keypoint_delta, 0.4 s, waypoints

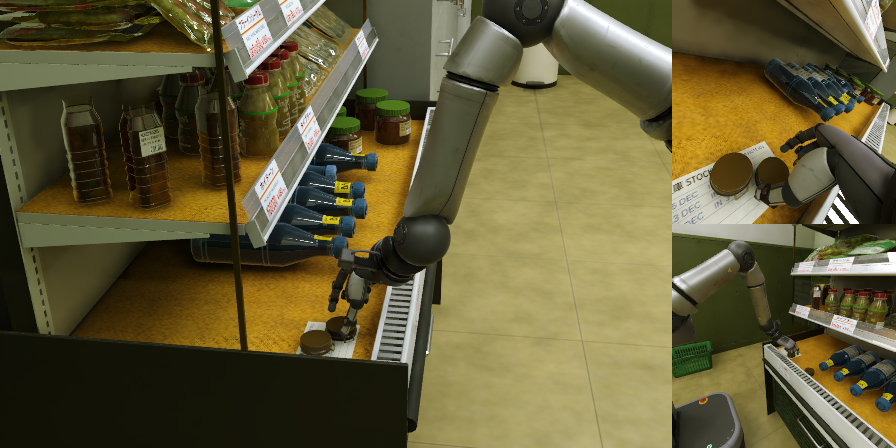R -9 593 955, -39 91 -10, -26 0 97, 34, tips 13 7 105, 13 71 106, 5 37 55, -8 34 49. Camera 1169, -1 43 90, 100 2 0

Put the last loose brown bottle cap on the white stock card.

R551485645501496486488496491t500498500i500504500m500500507r500499506
